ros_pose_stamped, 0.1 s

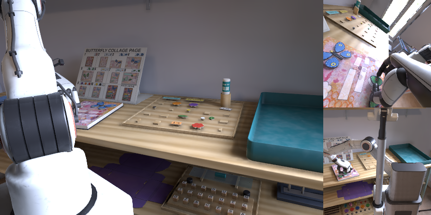R 326 470 30, 0 -1 -100, 17 -99 1, 16, tips 24 40 155, 25 90 157, 9 64 89, -14 60 80, -31 59 72. Base. Camera -88 -465 353, 69 66 -31, 68 -73 -4
pose: {position: {x: 0.3257, y: 0.4696, z: 0.0303}, orientation: {x: 0.997, y: 0.083, z: -0.001, w: 0.004}}
gripper: {position: 0.0155}
thumb: {thumb_x: 0.0243, thumb_y: 0.0400, thumb_z: 0.1547}
index: {index_x: 0.0249, index_y: 0.0898, index_z: 0.1568}
middle: {middle_x: 0.0088, middle_y: 0.0640, middle_z: 0.0891}
ring: {ring_x: -0.0141, ring_y: 0.0602, ring_z: 0.0797}
little: {little_x: -0.0310, little_y: 0.0594, little_z: 0.0725}
base: {forward: 0.0000, left: 0.0000, turn_left: 0.000}

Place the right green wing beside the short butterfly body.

pose: {position: {x: 0.3261, y: 0.4710, z: 0.0247}, orientation: {x: 0.997, y: 0.083, z: -0.002, w: -0.002}}
gripper: {position: 0.0000}
thumb: {thumb_x: 0.0244, thumb_y: 0.0449, thumb_z: 0.1528}
index: {index_x: 0.0257, index_y: 0.0848, index_z: 0.1548}
middle: {middle_x: 0.0088, middle_y: 0.0634, middle_z: 0.0894}
ring: {ring_x: -0.0142, ring_y: 0.0598, ring_z: 0.0799}
little: {little_x: -0.0303, little_y: 0.0592, little_z: 0.0730}
